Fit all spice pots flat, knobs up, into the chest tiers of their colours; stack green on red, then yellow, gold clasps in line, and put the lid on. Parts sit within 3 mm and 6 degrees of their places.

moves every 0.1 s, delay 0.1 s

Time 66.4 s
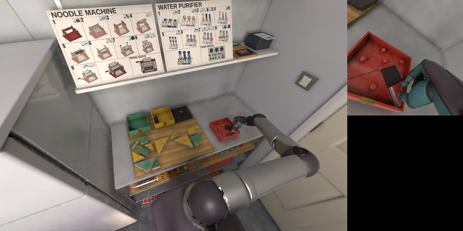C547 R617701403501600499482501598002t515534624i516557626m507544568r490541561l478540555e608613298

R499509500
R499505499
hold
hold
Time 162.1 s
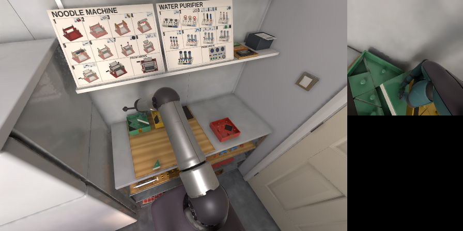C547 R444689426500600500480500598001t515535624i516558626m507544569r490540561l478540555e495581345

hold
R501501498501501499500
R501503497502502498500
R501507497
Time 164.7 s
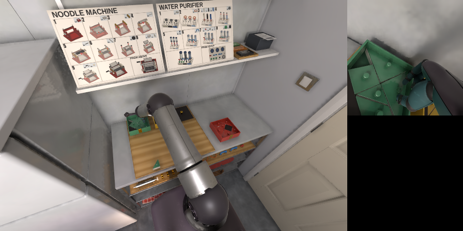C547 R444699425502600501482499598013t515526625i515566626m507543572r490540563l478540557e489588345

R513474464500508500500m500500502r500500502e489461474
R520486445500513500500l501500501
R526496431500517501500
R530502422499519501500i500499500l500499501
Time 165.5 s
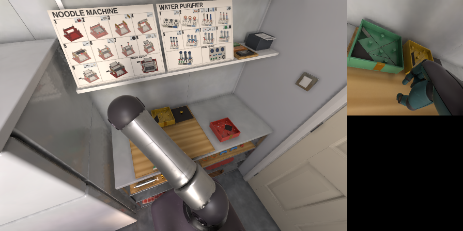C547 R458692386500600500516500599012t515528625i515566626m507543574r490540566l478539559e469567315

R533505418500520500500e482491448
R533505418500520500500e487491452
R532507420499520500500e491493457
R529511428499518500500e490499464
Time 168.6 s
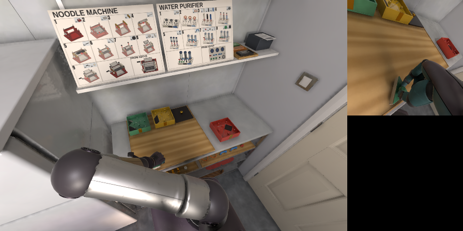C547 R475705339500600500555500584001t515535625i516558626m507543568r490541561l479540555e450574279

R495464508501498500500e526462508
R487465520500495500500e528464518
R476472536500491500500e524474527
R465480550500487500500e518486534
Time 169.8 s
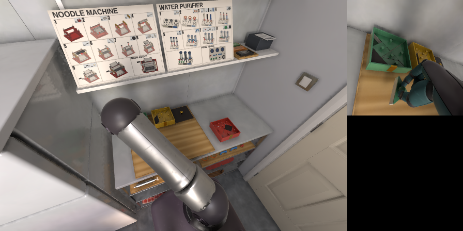C547 R442688386501600500516500599001t515535625i516558626m507543568r490541561l479540555e467565310

R452498567500482501500
R452498567500482501500
R455499565501482501500
R459501559501484501500
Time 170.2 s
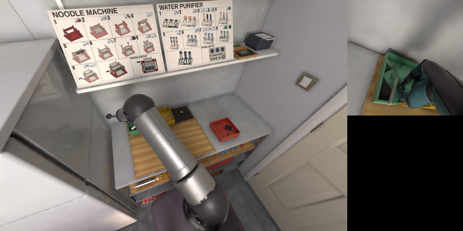C547 R426688409501600499495501600001t516535624i516558626m507543568r490541561l478540555e474576328

R468503547501487501500
R479505532
R489505517500495501500
hold
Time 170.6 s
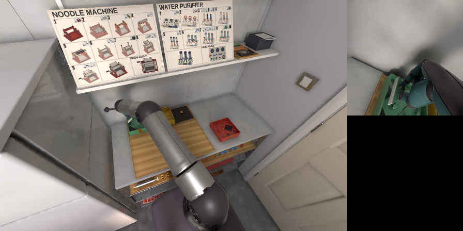C548 R416689424501600500481500598001t516535624i516558626m507543568r490541561l478540555e478593340

R498501501
hold
R500499499501500501500t500504499
hold
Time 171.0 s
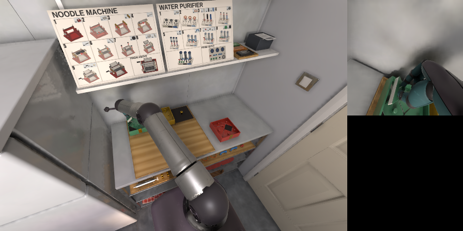C547 R415689425501600500480500598001t516535624i516558626m507543568r490541561l478540555e478597341

R501499499
hold
hold
R501501499500501500500
R501503499501501499500
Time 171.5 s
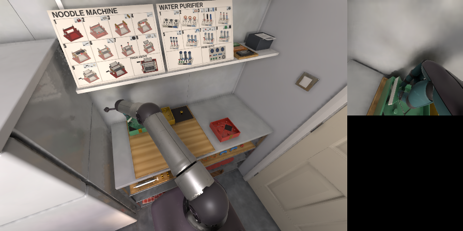C547 R415689425500600500480500598001t515534624i516558626m507543568r490541561l478540555e478597341

R501507499
R501510499501501499500
R501515498
R500518498
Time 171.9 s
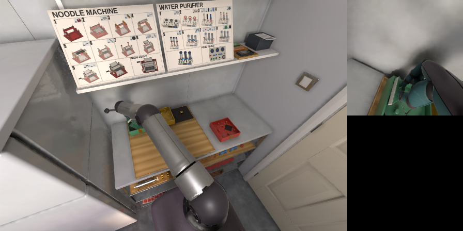C547 R415692425501600501481499598001t515534624i516558626m507543568r490541561l478540555e477599341

R500518498
R500517499
R501517499
R502516499
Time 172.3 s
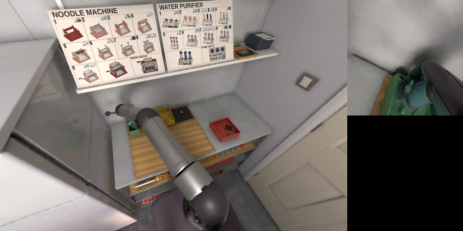C547 R414698425501600501481499598001t515534624i516558626m507543568r490541561l478540555e475603341

R502513499
R502509500e502512503
hold
hold
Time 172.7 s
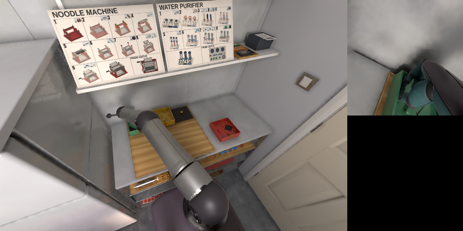C547 R415703425502600501481499598001t515534624i516558626m507543568r490541561l478540555e475607341

hold
hold
R501500499t500503500i501496499
Rt500501500i500499500
Rt500499500i500501500
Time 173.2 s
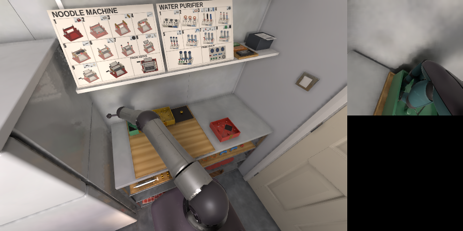C547 R415703425501600501481499598001t515534624i516557626m507543568r490541561l478540555e475608341

R502499499t500497500i499504500
R502493499t500495500i499505500
R502485499t500493500i499509500m500500502r500500502l500500502
R501471500t500497500m500499503
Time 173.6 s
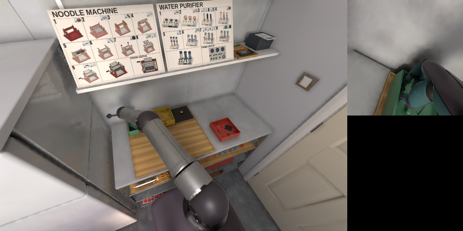C547 R415703425501600501481499598006t515531625i516560626m507543568r490541561l478540555e475608341

R501461499i500504500m500499503
R501461499m500500502r500500502l500500502
R502469499i500499500m500500502
R502482499r500500502
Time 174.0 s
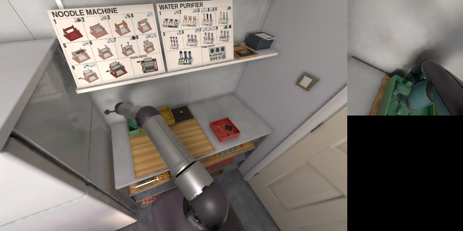C547 R414693425501600502481499598012t515528624i515567626m507542571r490541563l478540557e476600341

Rm499501502r500500502l500500501
hold
Rr500499501
Rl501499501
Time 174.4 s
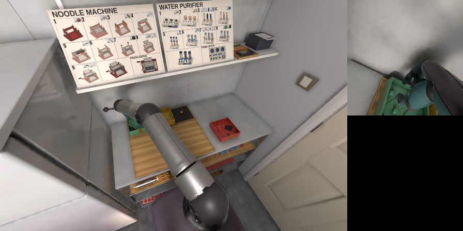C547 R415688425501600501481499598012t515528625i515566626m506543574r490541565l478540558e477597340

hold
Rt500494500i504499499m500498503r499499504l501499504
Rm500502508r499501507l500501506
Rr498501507l498500506
Ri502500500m499503508r499502508l498501506
Rm499504508r499503508l499502506
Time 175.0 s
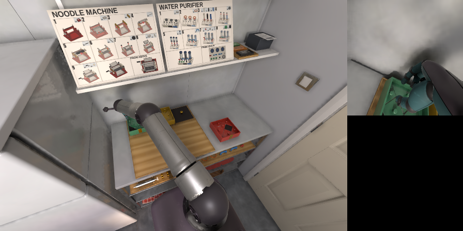C547 R415688425501600501481499598017t515523625i519565625m506544580r489540572l478539565e477597340

Rm499504508r500503508l499502507
Rm500505508r500504508l499503506
Rm500503506r500504508l499503506
Rm500502505r500505507l500504506
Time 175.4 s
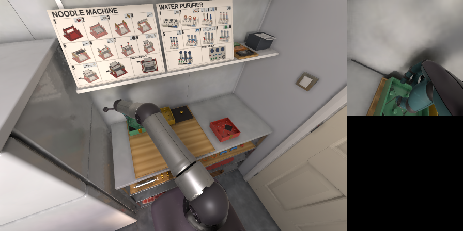C547 R415688425501600501481499598020t515522624i521565625m505549590r489544582l476541573e477597340

Rm500501505r500505507l500504506
Rm500501504r500503506l500505506
Rm500500504r500502505l501505506
Rm500500504r500501504l500504505
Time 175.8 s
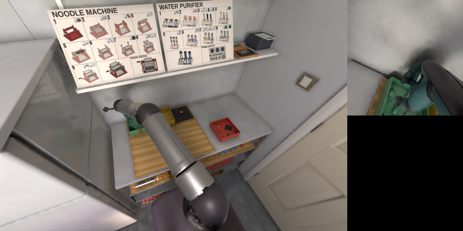C547 R415688425501600501481499598021t515522624i521565625m505551597r488549591l476546580e477597340

Rm500500504r500501504l500503504
Rm500501504r500501504l500502504
Rm500501504r500501504e495501496
Rm500501504r500501504l501501503e489500491
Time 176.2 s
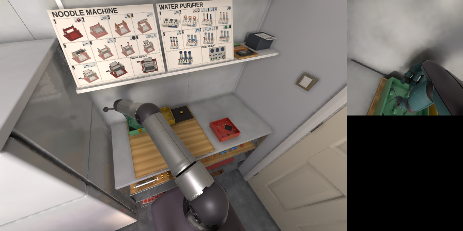C547 R415688425501600501481499598021t515522624i521565625m505551602r489550596l476551586e477597340

Rm500501504r500501504l501501503e485500488
Rm500501504r500501504l501501503e483501486
Rm500501504r500501504l500502503e483503487
Rm500502504r500501504l500502503e483504486
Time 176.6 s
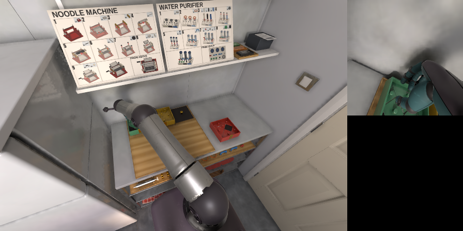C547 R415689425501600501481499598022t515522625i521565625m505553607r489552602l477552590e473596337

Rm500502504r500502504l500502503e484505486
Rm500502504r500502504l500502503e485506487
Rm500502504r500502504l500502503e486507488
R503499497502499501500m499502504r500502504l500502503e485502485
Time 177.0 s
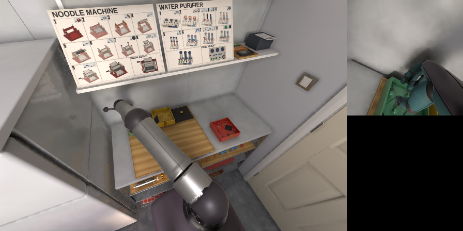C547 R415689425501600501481499598023t515522624i521565625m505555612r489554607l477555594e467597332

R507499493505499501500m499502504r500502504l500502503e485493481
R515500485511498503500m500502504r500503504l500502503
R523501477518497504500m500503504r499503503l500502503
R531503469523495506500m500503504r499503503l500502503
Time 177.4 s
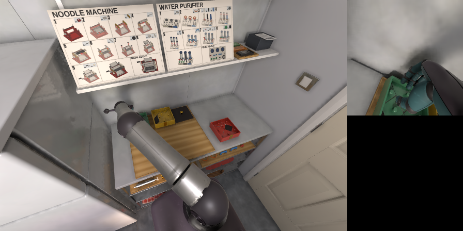C547 R416689424500600506480494598024t515522624i521565625m504558618r489557612l477557598e462595326

R535503465526494507500m500503503r500503503l500503502
R537502465527494508500m500503503r500502503l500503502
R537501465528494509500m500503503r500503503l500503502
R535500467528495509500m500503503r500503503l500503502
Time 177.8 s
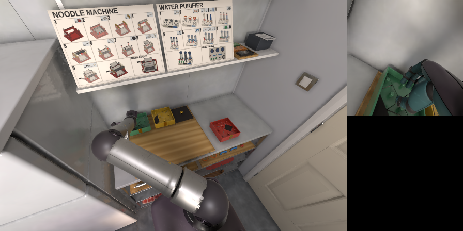C547 R426691414492594533476466591026t515522624i521565625m504562622r488561616l477561601e447597303

R533503469527495509500r500503503l500503502
R527510475523495507500r500503503l500503502
R521520482516496505500r500503502e504566470
R513525489510498503500l500503502e507548487
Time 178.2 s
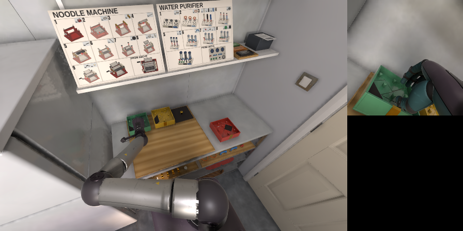C547 R435691405482581556475441577028t515522624i521565625m504565625r488564620l477564604e440624280

R508525495l500503502e506531495
R504518498l500503502
R503510499l500503501
Rl500504501
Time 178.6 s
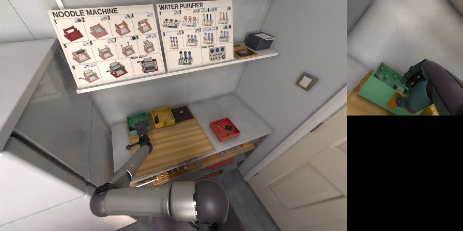C547 R439698402478573565476432569028t515522624i521565625m504565625r488566621l477568606e442637277

Rl500504501
R501500499
Rl500503501
R501500499l500503501
R501502499l500503501
R501505499499500501500l500504501
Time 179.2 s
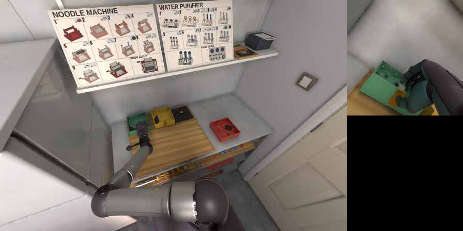C547 R439700402478573565476432569028t515522624i521565625m504565625r488567621l476573608e442638277

R501509500l500504501
R501511500l500505500e501502507
R501512500l500505500e500499507
R501511499l500505500e500498509
